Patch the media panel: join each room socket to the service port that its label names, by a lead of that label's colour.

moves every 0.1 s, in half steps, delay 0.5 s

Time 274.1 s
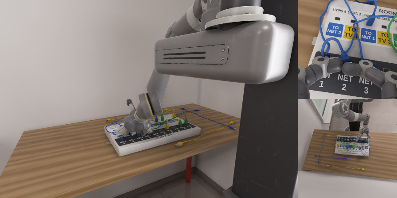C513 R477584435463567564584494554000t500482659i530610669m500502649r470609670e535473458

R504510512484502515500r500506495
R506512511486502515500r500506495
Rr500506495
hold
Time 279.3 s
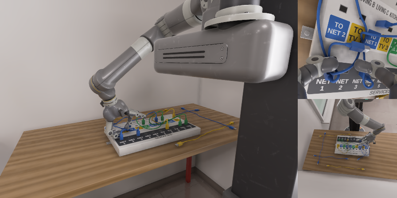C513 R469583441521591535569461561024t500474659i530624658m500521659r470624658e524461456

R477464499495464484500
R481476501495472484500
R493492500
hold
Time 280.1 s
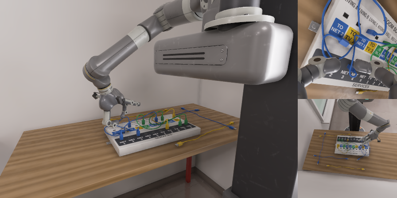C513 R465570441522590537550457575022t500476657i530625657m500521660r470624658e521453455

R478486504492466476500e474506492
R471486504489456471500
R472490506486454468500
R479494508485454466500
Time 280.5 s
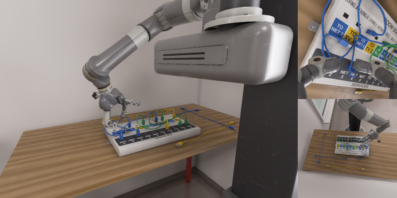C513 R465570441523590538547456577022t500476658i530625657m500521660r470624658e521452455

R484496509485454466500e476518491
R496502511483454467500e486526495
R506508511481456467500e490528497
R516514511479458468500e497530502
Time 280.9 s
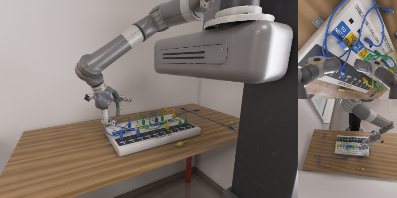C513 R460567442529588538514457589022t500476658i530625657m500521660r470624658e515454452

R521522512481462471500e502528503
R520526507486474478500e507532502
R514524505492484489500e503528500
R507518502496492495500
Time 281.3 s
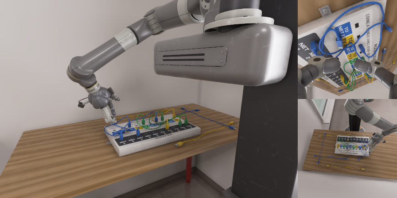C513 R459568445539584538468474591022t500476658i530625657m500521660r470624658e511459451

R504508499
hold
hold
R500498500
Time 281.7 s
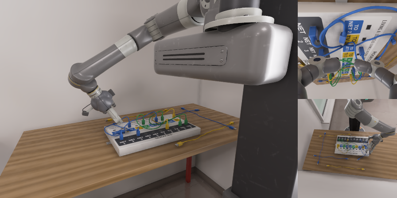C513 R462572446543582537450488586022t500476658i530625657m500521660r470624658e511465451

R494488499502502499500
R488478497502504499500
R468480491502510499500
R452486486500514500500e452498476
R456494488498512501500e467506482
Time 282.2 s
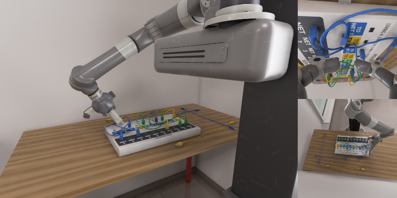C513 R463573446544582537449489585022t500476658i530625657m500521660r470624658e511466451

R474502492498508501500
R492502499498504501500
hold
hold
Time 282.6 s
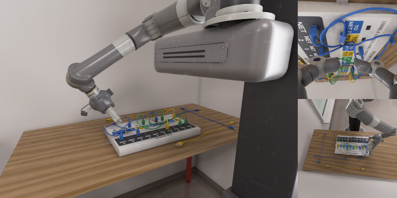C513 R458570445546581536453488587022t500476658i530625657m500521660r470624658e505463448

hold
R501486502
R509472506501502502500
R531468519498506511500e557472530
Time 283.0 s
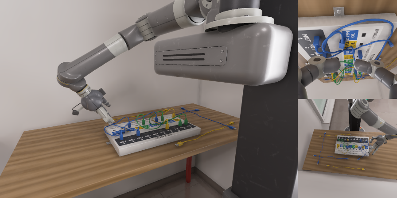C513 R453570443548582532458489590022t500476658i530625657m500521660r470624658e502464447

R556476528494510522500
R562500526484506529500e627484550
R551528515474498532500e627500540
R531554505474494529500e607520528
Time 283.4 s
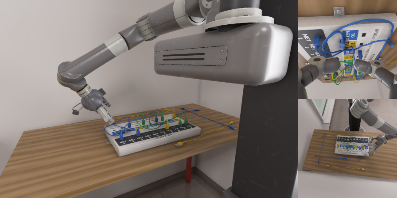C513 R453568444547582533458489590022t500476658i530625657m500521660r470624658e503461447

R516566501478494524500
R509554498486496515500
R504534499493498508500
R500516500
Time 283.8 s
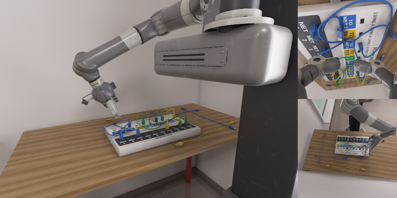C513 R464566448533591524464489593022t500476658i530625657m500521660r470624658e529458457

R500506500
hold
hold
R500512500500502500500
